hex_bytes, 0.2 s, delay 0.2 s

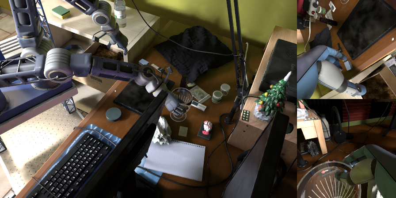R 166 827 653, 72 67 18, 25 0 -97, 10, tips 13 26 105, 17 48 106, 3 49 105, -10 50 102. L -132 753 926, -28 90 34, -92 -36 17, 47, tips 13 1 104, 13 -80 105, 5 -37 62, -8 -34 55. Camera 949, 1 77 64, 100 -2 0

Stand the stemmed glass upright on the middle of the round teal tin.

800800800800800800FFF8018248018018187F78007E08018007E08018008008008008008006B4800800800800800800800800800800800800
